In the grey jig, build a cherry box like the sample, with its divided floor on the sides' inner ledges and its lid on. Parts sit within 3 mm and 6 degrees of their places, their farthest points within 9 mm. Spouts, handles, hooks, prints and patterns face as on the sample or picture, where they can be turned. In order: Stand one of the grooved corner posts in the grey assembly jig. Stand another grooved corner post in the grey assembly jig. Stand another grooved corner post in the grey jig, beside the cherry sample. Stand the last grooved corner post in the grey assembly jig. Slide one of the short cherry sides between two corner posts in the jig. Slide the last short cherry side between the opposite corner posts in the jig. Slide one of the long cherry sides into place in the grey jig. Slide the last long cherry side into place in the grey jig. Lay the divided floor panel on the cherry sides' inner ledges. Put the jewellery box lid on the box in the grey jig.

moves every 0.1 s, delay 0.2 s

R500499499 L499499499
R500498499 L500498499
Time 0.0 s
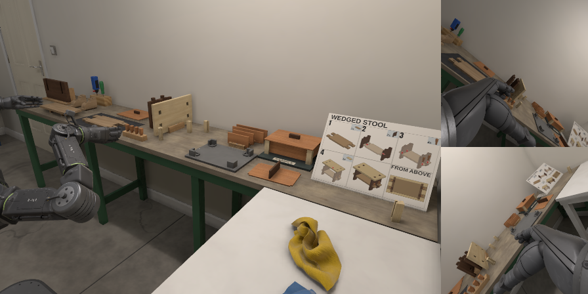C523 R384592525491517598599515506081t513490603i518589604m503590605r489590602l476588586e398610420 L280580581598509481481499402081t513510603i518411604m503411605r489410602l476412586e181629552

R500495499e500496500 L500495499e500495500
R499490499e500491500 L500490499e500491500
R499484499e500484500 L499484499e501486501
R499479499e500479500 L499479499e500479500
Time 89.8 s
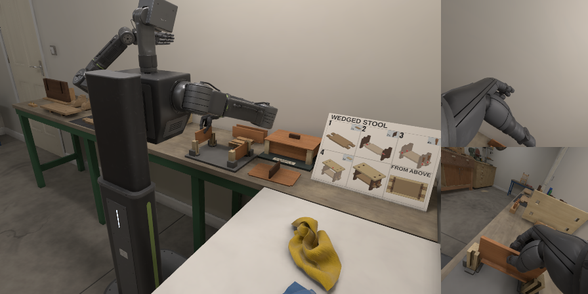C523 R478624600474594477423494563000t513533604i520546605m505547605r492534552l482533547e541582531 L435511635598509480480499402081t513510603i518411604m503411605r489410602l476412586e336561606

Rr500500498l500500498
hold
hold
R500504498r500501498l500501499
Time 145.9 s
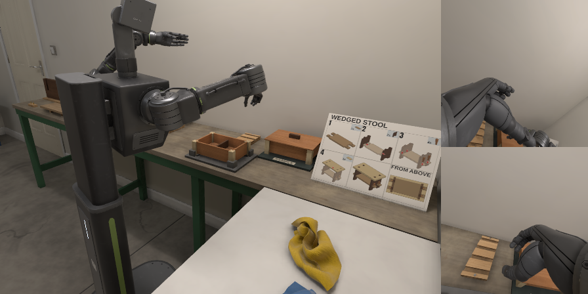C523 R532586602478594527577500564034t512516604i520562605m505562605r492534555l482533550e520540500 L450511607589509456456499410081t513510603i518411604m503411605r489410602l476412586e346560606

B500536506
B500540507
B500544508
B500548508
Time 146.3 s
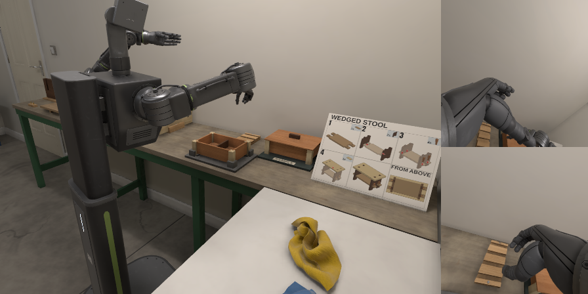C523 R521586614477594527576500565034t512516604i520562605m505562605r492534555l482533550e511540513 L439511618590509457457499410081t513510603i518411604m503411605r489410602l476412586e334560616

B500551509
B499555510
R499499499 B499558510
B500560510
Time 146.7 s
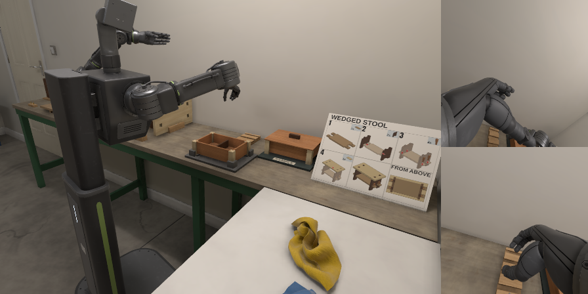C523 R505586632477594526574500567034t512516604i520562605m505562605r492534555l482533550e496540531 L423511634591509459459499409081t513510603i518411604m503411605r489410602l476412586e317560630

B500562511
B499564512
B499567511
B500568511
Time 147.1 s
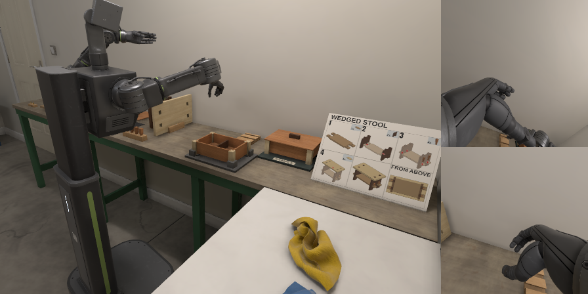C523 R480586657476594525572500570034t512516604i520562605m505562605r492534555l482533550e477540554 L398511656592509463463499407081t513510603i518411604m503411605r489410602l476412586e295560646

B500569512
B499570513
B499571512
B499570512
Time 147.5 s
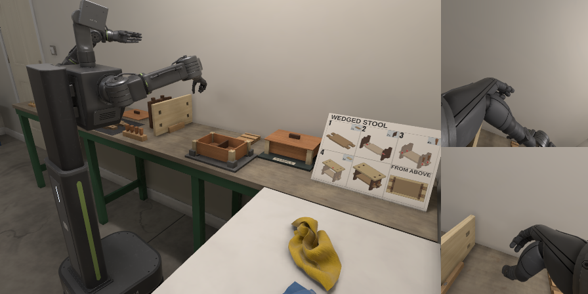C523 R458586678475594524570500572034t512516604i520562605m505562605r492534555l482533550e456540577 L376511675593509465465499406081t513510603i518411604m503411605r489410602l476412586e271560663

B499570512
B499570512
B500569512
B500568512
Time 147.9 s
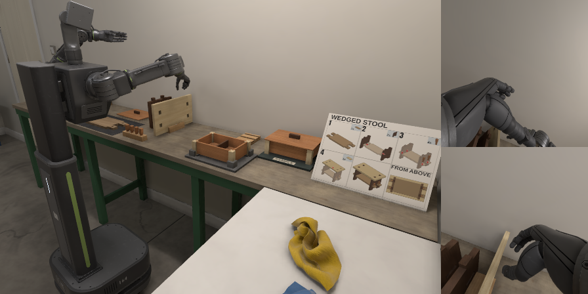C523 R429586704474594523567500574034t512516604i520562605m505562605r492534555l482533550e433540601 L347511698595509469469499405081t513510603i518411604m503411605r489410602l476412586e245560680

B500566512
B499565511
B499562511
B499560510
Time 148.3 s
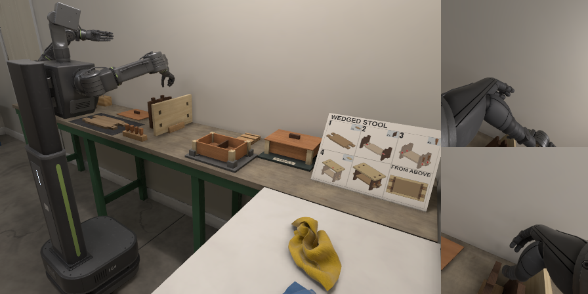C523 R406586724473594523565500576034t512516604i520562605m505562605r492534555l482533550e411540622 L324511715596509472472499404081t513510603i518411604m503411605r489410602l476412586e220560695

B500557510
B500555509
B500552509
B500548508
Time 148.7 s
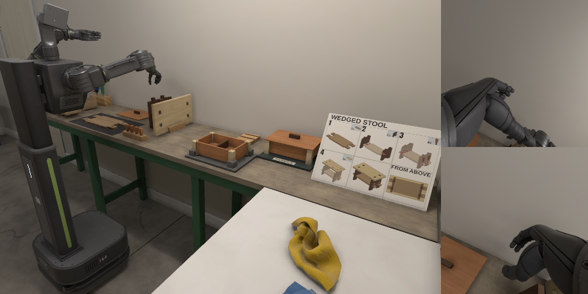C523 R382586742473594522562500578034t512516604i520562605m505562605r492534555l482533550e391540640 L301511730596509475475499403081t513510603i518411604m503411605r489410602l476412586e198560708

B500544508
B500540507
B500536506
B500532506
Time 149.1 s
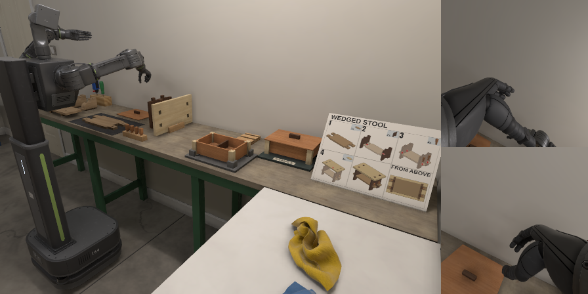C523 R361586757472594521560500580034t512516604i520562605m505562605r492534555l482533550e375540654 L280511744597509477477499403081t513510603i518411604m503411605r489410602l476412586e181560717

B500528505
B500523504
B500518503
B500514502
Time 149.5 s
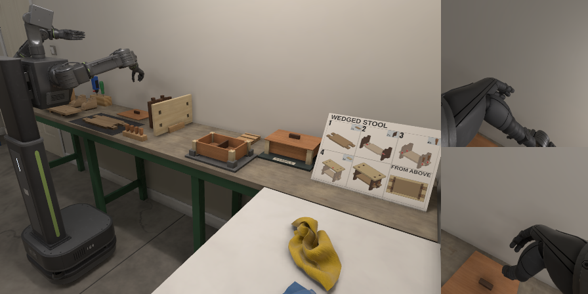C523 R351586765472594521559500581034t512516604i520562605m505562605r492534555l482533550e365540663 L270511750597509479479499402081t513510603i518411604m503411605r489410602l476412586e169560723

B500509501
hold
hold
hold
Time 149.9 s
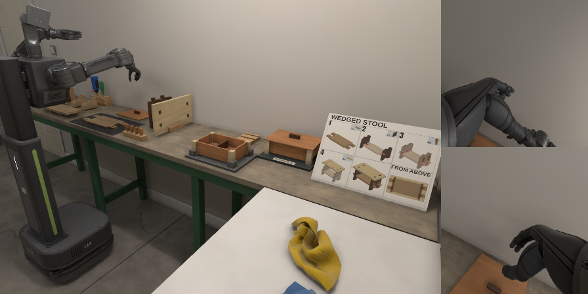C523 R346586768472594521559500581034t512516604i520562605m505562605r492534555l482533550e361540665 L265511753597509479479499402081t513510603i518411604m503411605r489410602l476412586e166560725

R501509497
R500521497
R501537496
R502549496
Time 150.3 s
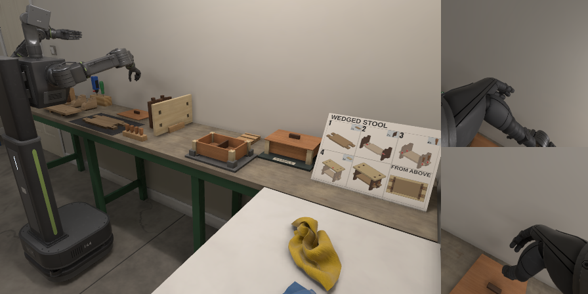C523 R346587768472594521559500581034t512516604i520562605m505562605r492534555l482533550e361541665 L265511753597509479479499402081t513510603i518411604m503411605r489410602l476412586e166560725

R503558495e501527505
R503563495500501500500
R502566495
R501567496
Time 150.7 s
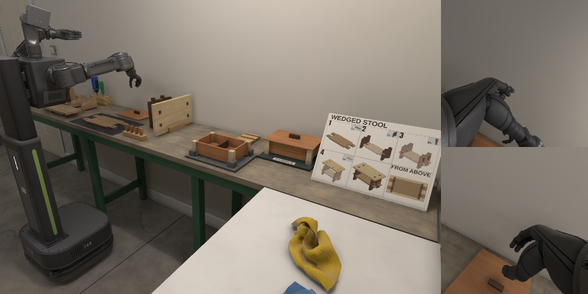C523 R347602767472594521559500581034t512516604i520562605m505562605r492534555l482533550e362548666 L265511753597509479479499402081t513510603i518411604m503411605r489410602l476412586e166560725

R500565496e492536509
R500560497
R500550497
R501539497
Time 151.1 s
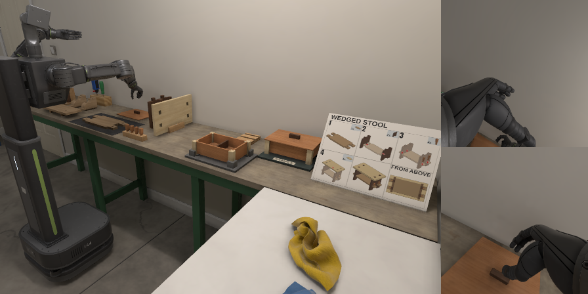C523 R347625767472594520559500581034t512516604i520562605m505562605r492534555l482533550e361559668 L265511753597509479479499402081t513510603i518411604m503411605r489410602l476412586e166560725

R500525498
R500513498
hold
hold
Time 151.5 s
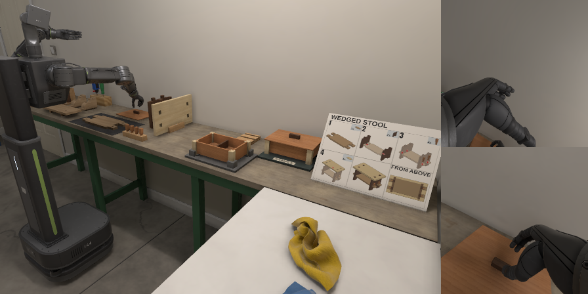C523 R347635766472594520559500581034t512516604i520562605m505562605r492534555l482533550e359565669 L265511753597509479479499402081t513510603i518411604m503411605r489410602l476412586e166560725

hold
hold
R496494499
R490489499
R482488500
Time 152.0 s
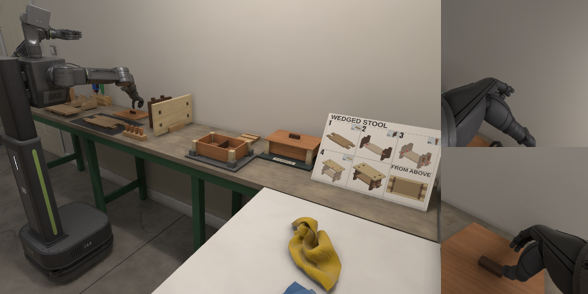C523 R347635766472594521559500580034t512516604i520562605m505562605r492534555l482533550e359565669 L265511753597509479479499402081t513510603i518411604m503411605r489410602l476412586e166560725

R478493500500501499500
R480502500
R486509500e491504506
R492509499500500500500
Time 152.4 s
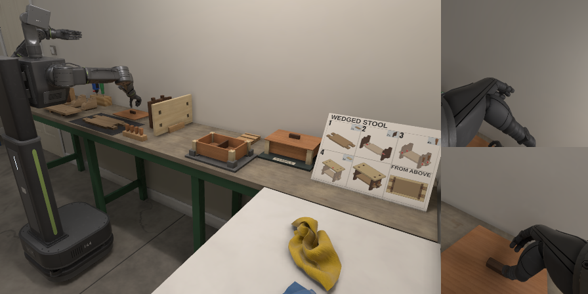C523 R341633767473594521560500580034t512516604i520562605m505562605r492534555l482533550e358564670 L265511753597509479479499402081t513510603i518411604m503411605r489410602l476412586e166560725

hold
hold
hold
hold
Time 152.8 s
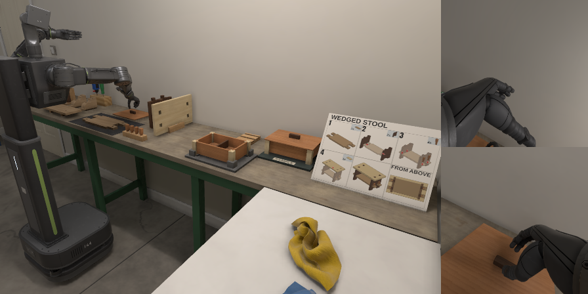C523 R339635767473594521560500580034t512516604i520562605m505562605r492534555l482533550e356565671 L265511753597509479479499402081t513510603i518411604m503411605r489410602l476412586e166560725

R500507499t500501500i500499500m500499500
R500514499t501511499i500495500m500495499r500500499l500500499
R499520499500499501500t500501500i500498500m500498500r499500500l501500500
R499522498t501507499i500497499m500496499r500500499
R500518498t502519495i499490498m500490497r500500498l500501498
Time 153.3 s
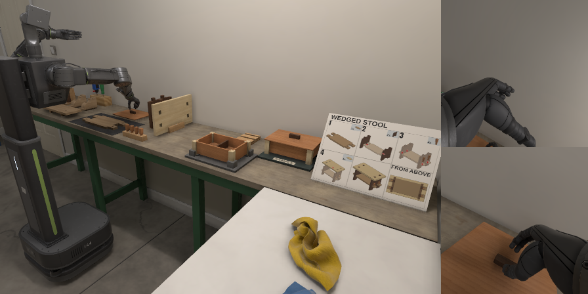C523 R339640767472594520560500580026t513521604i520559605m505559605r491534555l482533550e355567672 L265511753597509479479499402081t513510603i518411604m503411605r489410602l476412586e166560725

R500513498500500500500t500503500i500498500m500498500r501500500l500501500
Rt499495501i500502501m500502501r500500501l500500501
Rt498488502i501506501m500506502l500500501
Rt499492502
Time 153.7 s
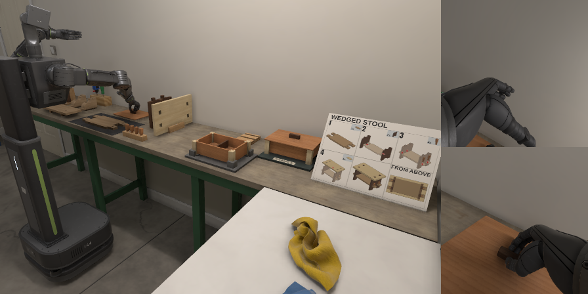C523 R339644767472594520559500580020t513524604i520557605m505557605r492534555l482533550e354571672 L265511753597509479479499402081t513510603i518411604m503411605r489410602l476412586e166560725

R500500498t500497500i500501500
hold
Rt500501500
Rt501508500i498494500m498494500
Rt501509500i498492500m498490500
Rt501508500i498492500m498491500
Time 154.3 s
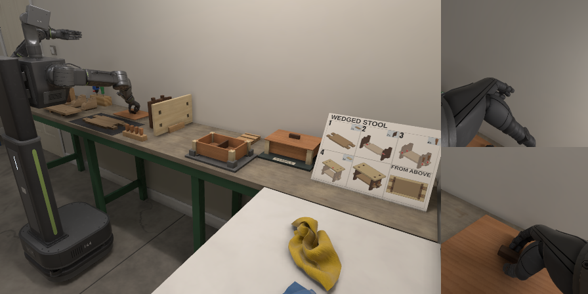C523 R339644767472594520559500580027t512519604i520559605m505560605r492534555l482533550e354571672 L265511753597509479479499402081t513510603i518411604m503411605r489410602l476412586e166560725

Ri499494500
Ri499492499m500494499
Rt500503500i499492499m500494498
Rt500504500i500491499m500493498
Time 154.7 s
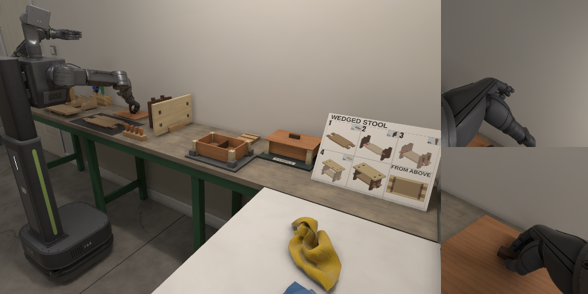C523 R339644767472594520559500580012t513527605i518551606m503551606r492534555l482533550e354571672 L265511753597509479479499402081t513510603i518411604m503411605r489410602l476412586e166560725

Rt500507499i500491498
Rt500510498m501496498
Rt500514497i500496498m501499498
Rt501517495i500502499m502501498
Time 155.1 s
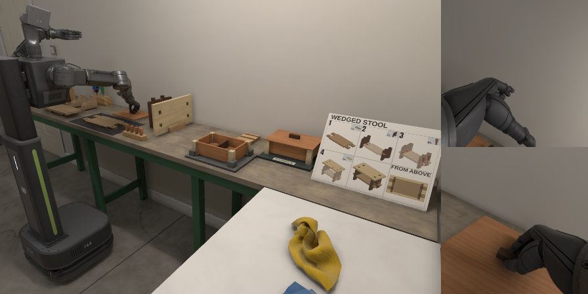C523 R339644767472594520559500580010t513525606i518547606m503548605r492534555l482533550e354571672 L265511753597509479479499402081t513510603i518411604m503411605r489410602l476412586e166560725

hold
hold
Rt498500499i499497499m498498501
Rt498498499i499493498m497496501
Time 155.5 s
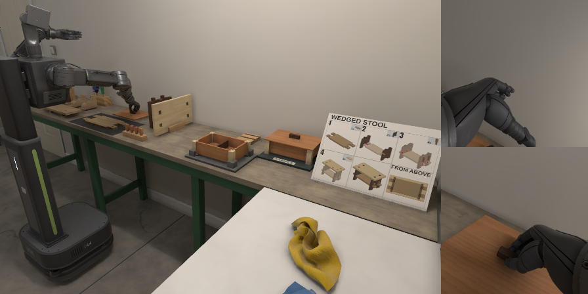C523 R339644767472594520559500580010t514529605i518552606m505552605r492534555l482533550e354571672 L265511753597509479479499402081t513510603i518411604m503411605r489410602l476412586e166560725

R500498499t497497499i499490497m497493501
R500494499i499489497m498492500
R500487498500500499500t499503499i500489497m500494499
R501477497501499499500t500509499i500492498m501497498e506484500
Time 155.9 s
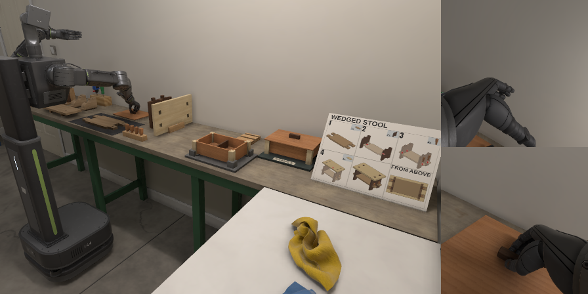C523 R339644767472594520559500580011t512525604i517548605m502549606r492534555l482533550e354571672 L265511753597509479479499402081t513510603i518411604m503411605r489410602l476412586e166560725

R502466496502498498500
R504455493503497498500
R506447489504497498500t501503500i500508502m502506500
R510439483505495497500t500499500m501505500e526461478
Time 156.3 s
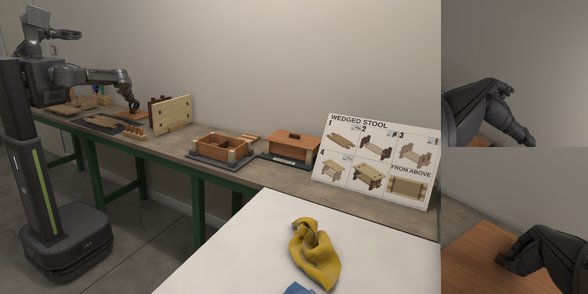C523 R340637767473594521559499581000t511530604i517540603m502545605r492534555l482533550e357565671 L265511753597509479479499402081t513510603i518411604m503411605r489410602l476412586e166560725

R514434477505494496500e530458471
R517431471506493496500t500498500m500501500e532456463
R520431466507493496500e532459457
R523434462508492496500e531461451
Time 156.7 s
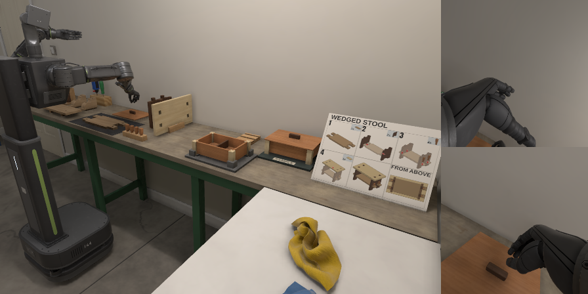C523 R343619762476594524555492583006t511530604i517548605m503550605r492534555l482533550e366553663 L265511753597509479479499402081t513510603i518411604m503411605r489410602l476412586e166560725

R526436458508492496500
R528440455508492496500
R530442452508492496500
R532445450508492497500
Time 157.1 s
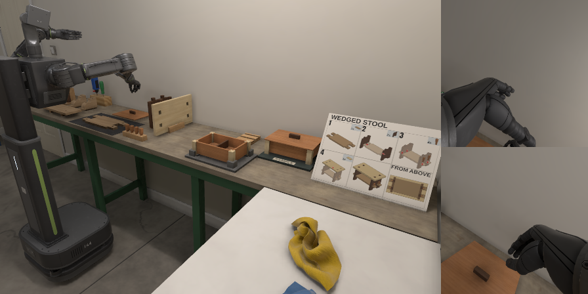C523 R351597750478592531546482587008t511529604i517549605m503550605r492534555l482533550e375542647 L265511753597509479479499402081t513510603i518411604m503411605r489410602l476412586e166560725

R533448448508492497500
R534453447507493497500e512485431
R533457447506493497500
R531464451506494498500
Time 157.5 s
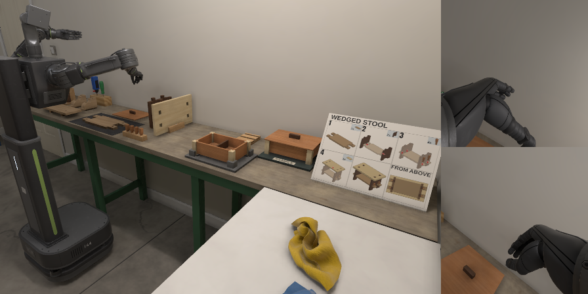C523 R359582737479591537539474588008t511529604i517549605m503550605r492534555l482533550e381536626 L265511753597509479479499402081t513510603i518411604m503411605r489410602l476412586e166560725

R528472456505495499500
R523483464
R519492472502498499500
R511498482
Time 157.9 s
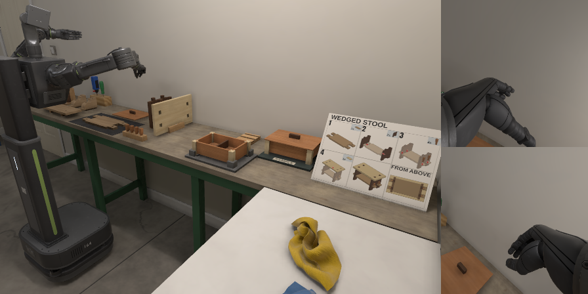C523 R368571722479589541534467588008t511529604i517549605m503550605r492534555l482533550e382536608 L265511753597509479479499402081t513510603i518411604m503411605r489410602l476412586e166560725

R506500490
hold
hold
hold
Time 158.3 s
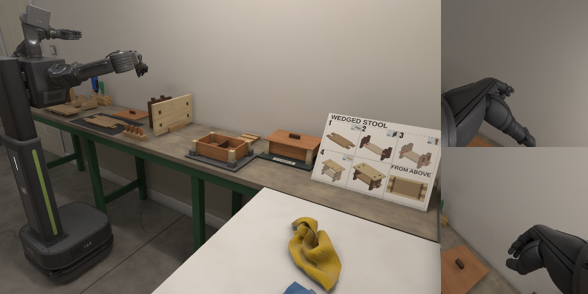C523 R372570717479588542532466588008t511529604i517549605m503550605r492534555l482533550e382538603 L265511753597509479479499402081t513510603i518411604m503411605r489410602l476412586e166560725

R493499507t501496500i503505500m502503500
R486500518499501501500t501491500i503510500m502509500
R476508532497502502500t501488500i502513500m502512500e498486541
R469518543495504502500
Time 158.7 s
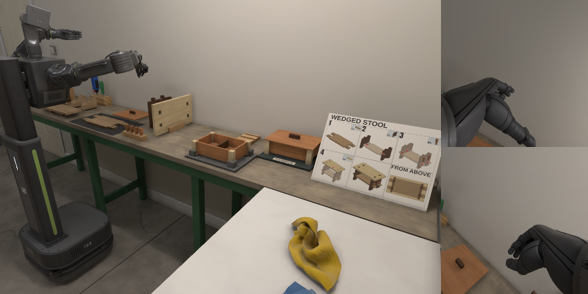C523 R371570718479588542532466588011t512527604i518551605m504551605r492534555l482533550e382537605 L265511753597509479479499402081t513510603i518411604m503411605r489410602l476412586e166560725

R464529550494505502500
R462537553493506503500
R462543552492507503500e485506575
R463547551492508504500e481512574
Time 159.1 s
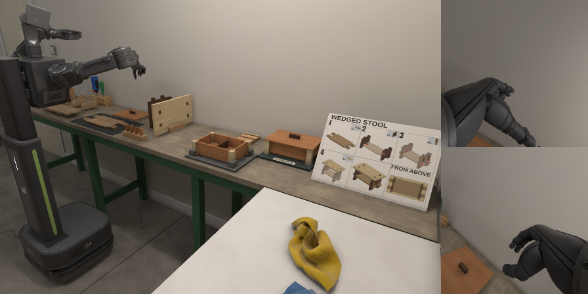C523 R363576731479590537536472589032t512517604i520562605m506562605r492534555l482533550e381534623 L265511753597509479479499402081t513510603i518411604m503411605r489410602l476412586e166560725

R464550549492508504500e477516571
R466553547492508504500
R468557544492508504500
R471561540492508504500
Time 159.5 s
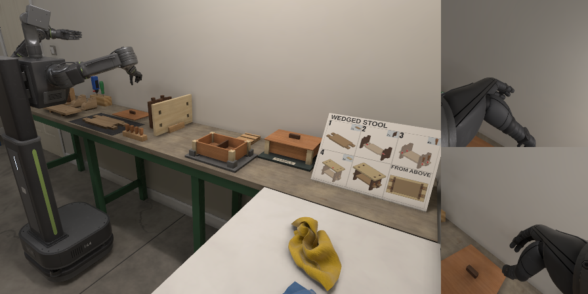C523 R352590747477592531544482588033t512517604i520562605m506562605r492534555l482533550e375538645 L265511753597509479479499402081t513510603i518411604m503411605r489410602l476412586e166560725

R474564536493508505500e467538554
R477567531493507505500e466541548
R481569525494507504500e467542540
R486568519495506503500e469545532
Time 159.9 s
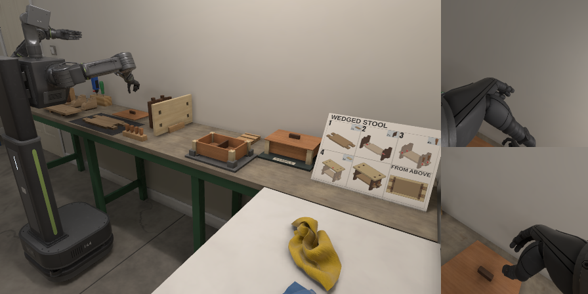C523 R343609759475594524552492585033t512516604i520562605m506562605r492534555l482533550e366549662 L265511753597509479479499402081t513510603i518411604m503411605r489410602l476412586e166560725

R491560511496505503500e475540523
R496549505
R498532501
hold
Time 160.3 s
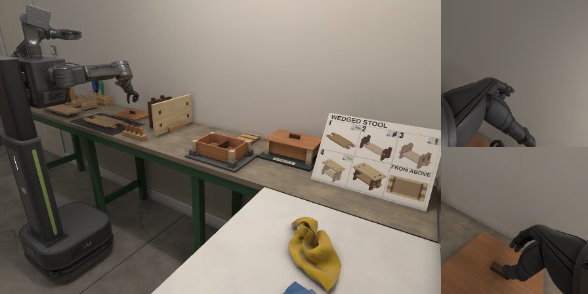C523 R339629766472594520557499582033t512516604i520562605m506562605r492534555l482533550e358561670 L265511753597509479479499402081t513510603i518411604m503411605r489410602l476412586e166560725

hold
hold
hold
hold
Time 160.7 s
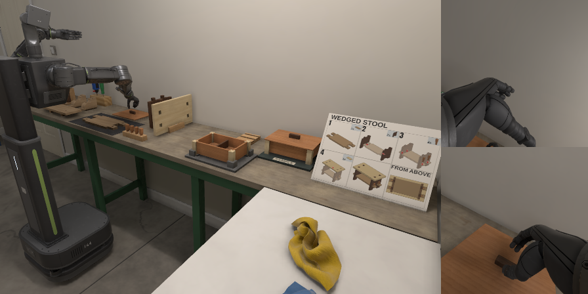C523 R338635766472594520557500582033t512516604i520562605m506562605r492534555l482533550e357564671 L265511753597509479479499402081t513510603i518411604m503411605r489410602l476412586e166560725

R502507499500501500500t500501500
R503515499t501510499i500495499m500496499r500500499
R502521499t500502500i500498500m500499500r500501500
R502522498t501507499i500496499m500497499r500500499
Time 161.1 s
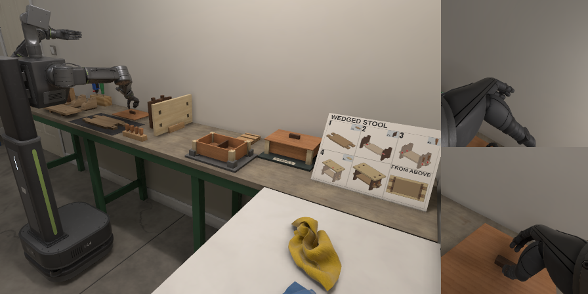C523 R339637766472594520558500582031t512518604i520561605m506562605r492534555l482533550e357565671 L265511753597509479479499402081t513510603i518411604m503411605r489410602l476412586e166560725

R501518498t501517495i499491498m499491498r500500498l500500498
R501513498t500501500i500499500m500500501r500499500l500499500
Rt500508499i500496500m500497500r500500499l501500499
Rt499488503i501505502m500504502r500500502l500500501
